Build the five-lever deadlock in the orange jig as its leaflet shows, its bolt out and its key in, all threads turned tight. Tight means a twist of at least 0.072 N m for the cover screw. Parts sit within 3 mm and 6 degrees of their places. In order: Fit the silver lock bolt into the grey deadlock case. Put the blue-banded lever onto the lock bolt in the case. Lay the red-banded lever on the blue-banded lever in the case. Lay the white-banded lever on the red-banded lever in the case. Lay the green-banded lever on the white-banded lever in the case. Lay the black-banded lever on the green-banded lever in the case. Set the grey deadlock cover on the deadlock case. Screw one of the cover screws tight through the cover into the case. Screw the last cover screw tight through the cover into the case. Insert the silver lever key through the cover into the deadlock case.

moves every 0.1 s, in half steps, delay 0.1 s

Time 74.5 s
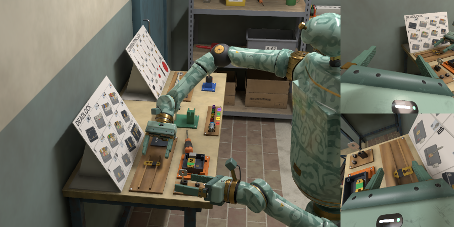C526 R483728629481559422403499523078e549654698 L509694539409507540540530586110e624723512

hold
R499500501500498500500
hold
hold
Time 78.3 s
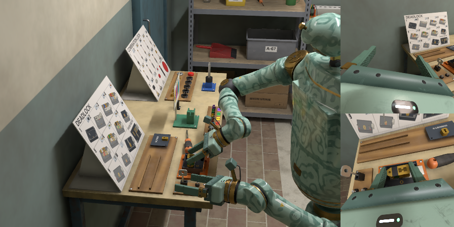C526 R515729629421561510513501599060e559691696 L509694539409507540540530586110e624723512

R500502500500502500500
hold
R500500500
hold
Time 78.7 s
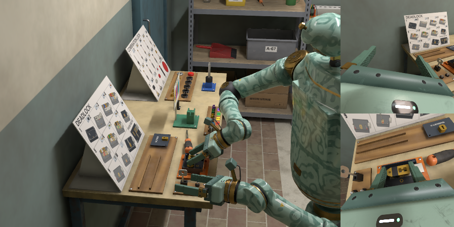C526 R516730629422561512516500599060e559693695 L509694539409507540540530586110e624723512

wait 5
R500500500498500496500
R499502499
R500504500
R500506500
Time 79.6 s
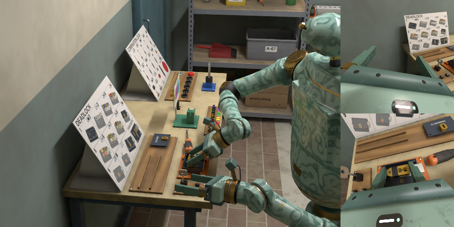C526 R515731629423563512516501599060e559692695 L509694539409507540540530586110e624723512

R501506501
R503504500
R501504499
R500502500
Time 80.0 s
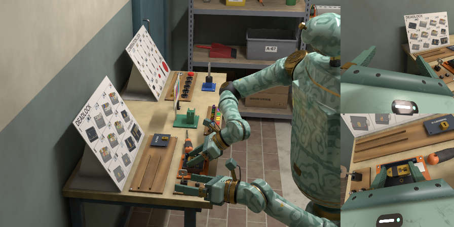C526 R516732629423563512516501599060e559693695 L509694539409507540540530586110e624723512

hold
hold
hold
R500500500500500500510
R500500500500500500506
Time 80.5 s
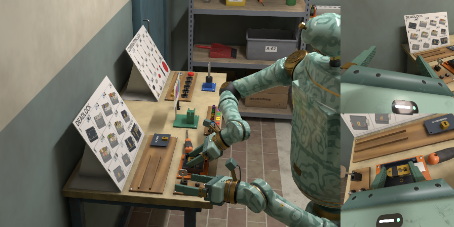C526 R515732629423563512516501599060e559693695 L509694539409507540540530586110e624723512

hold
hold
R503490500
R503476500
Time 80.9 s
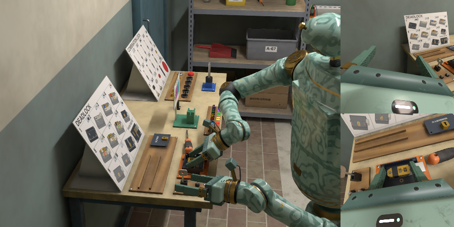C526 R515732629423563512516501599066e559693695 L509694539409507540540530586110e624723512

R493464513
R481460537e497462535
R468468563
R457484586501500499500
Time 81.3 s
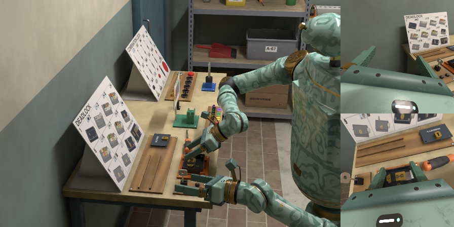C526 R513725635423562512515501599066e559689699 L509694539409507540540530586110e624723512

R452494598500500497472
R449498601
R449500601
R452500598501500499500
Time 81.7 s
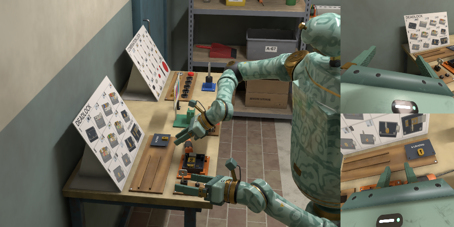C526 R502724655424563512515500599038e565678715 L509694539409507540540530586110e624723512

R459506585
R465516572
R475522553
R481520537
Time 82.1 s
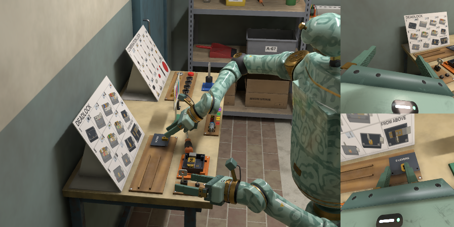C526 R493726673424564512515500599038e573672724 L509694539409507540540530586110e624723512

R489514523
hold
hold
hold
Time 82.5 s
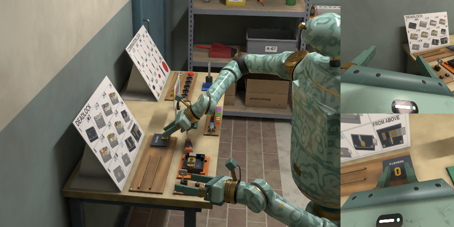C526 R491729677424564512515500599038e574672725 L509694539409507540540530586110e624723512

hold
R500500500499500499500
hold
R500498500
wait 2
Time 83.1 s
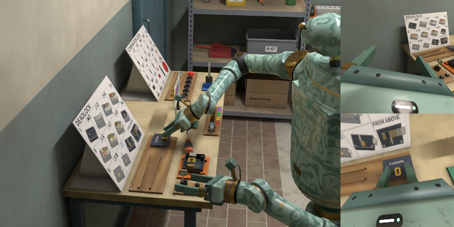C526 R491729677424564512515500599038e574672725 L509694539409507540540530586110e624723512

hold
R501500499
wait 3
R500508497
R497516497499500499500
R497520497
